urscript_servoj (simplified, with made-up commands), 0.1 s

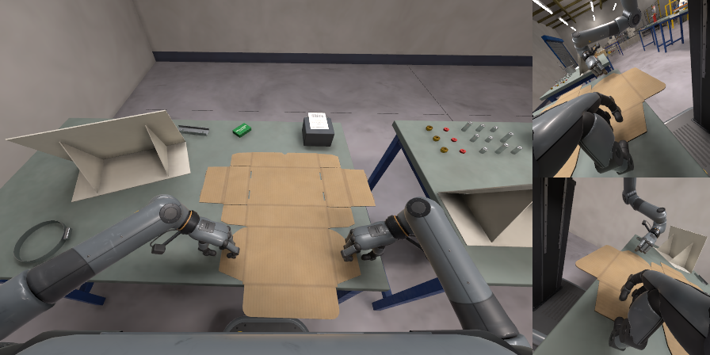R joints -15 35 1 114 81 -96 -69, 324 -263 18, -21 14 -97, 6 99 13, 16, tips 18 23 107, 26 68 108, 6 44 74, -13 40 66. L joints 4 56 -36 121 88 -63 -53, 334 129 19, -21 -13 -97, 0 99 -13, 19, tips 17 -22 107, 26 -71 108, 6 -44 75, -13 -40 66. Torso joints 691. Base. Head 0 52. Camera 125 0 659, 61 0 -79, 0 -100 0
right: servoj([-0.2598, 0.6028, 0.0158, 1.9979, 1.4064, -1.6727, -1.2121])
right: rq_move(211)
right: set_thumb([0.018, 0.023, 0.107])
right: set_index([0.026, 0.068, 0.108])
right: set_middle([0.006, 0.044, 0.074])
right: set_ring([-0.013, 0.040, 0.066])
left: servoj([0.0765, 0.9825, -0.6316, 2.1068, 1.5414, -1.1059, -0.9204])
left: rq_move(204)
left: set_thumb([0.017, -0.022, 0.107])
left: set_index([0.026, -0.071, 0.108])
left: set_middle([0.006, -0.044, 0.075])
left: set_ring([-0.013, -0.040, 0.066])
set_torso([0.691])
set_base([0.000, 0.000, 0.0000])
set_head([-0.0009, 0.9084])

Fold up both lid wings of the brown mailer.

right: servoj([-0.2554, 0.5922, -0.0141, 1.9520, 1.3799, -1.6422, -1.2496])
right: rq_move(200)
right: set_thumb([0.017, 0.021, 0.108])
right: set_index([0.026, 0.072, 0.109])
right: set_middle([0.006, 0.044, 0.075])
right: set_ring([-0.013, 0.041, 0.067])
left: servoj([0.0818, 0.9524, -0.6652, 2.0611, 1.5128, -1.0931, -0.9440])
left: rq_move(199)
left: set_thumb([0.017, -0.021, 0.107])
left: set_index([0.026, -0.073, 0.109])
left: set_ring([-0.013, -0.041, 0.067])
set_base([0.000, 0.000, 0.0002])
